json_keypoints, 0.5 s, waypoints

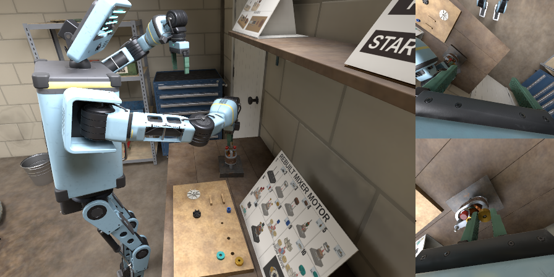R 590 -177 958, 0 0 -100, 76 65 0, 24. L 431 11 1317, 0 0 -100, 0 100 0, 110. Base. Camera -54 -992 1547, 46 74 -48, 84 -54 -2
{"right": {"points": [589.6, -176.9, 1077.6, 572.8, -191.4, 957.6, 606.4, -162.4, 957.6]}, "left": {"points": [431.6, 10.8, 1437.2, 431.4, 75.9, 1317.2, 431.4, -54.1, 1317.1]}, "base": [0.0, 0.0, 0.000]}

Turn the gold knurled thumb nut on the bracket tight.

{"right": {"points": [589.7, -177.0, 1077.1, 574.7, -171.4, 957.1, 604.8, -182.6, 957.1]}, "left": {"points": [431.9, 11.0, 1437.0, 431.6, 76.0, 1317.0, 431.7, -54.0, 1316.9]}, "base": [0.2, 0.2, 0.001]}
